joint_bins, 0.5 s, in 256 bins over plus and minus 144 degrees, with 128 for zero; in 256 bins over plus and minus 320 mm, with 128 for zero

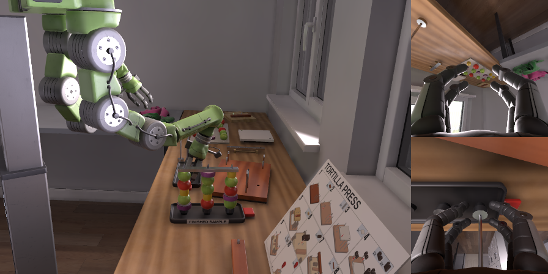R joints -16 3 43 51 140 142 -95, 454 -23 36, -30 18 -94, -52 -86 0, 35, tips 18 -26 147, 18 25 147, -18 25 146, -18 -25 146. L joints 38 -18 45 112 147 130 27, 453 413 245, 59 16 -79, -26 97 1, 44, tips 18 30 146, 18 -30 147, -18 -30 147, -18 30 147. Torso joints 743. Base. Camera -172 -1147 585, 51 81 -29, 85 -52 2

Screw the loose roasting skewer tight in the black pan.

128 128 128 128 128 128 128 51 128 130 128 128 126 128 128 126 128 128 130 128 128 128 128 128 128 128 128 89 128 128 128 128 128 128 128 128 128 128 128 128 128 128 128 128
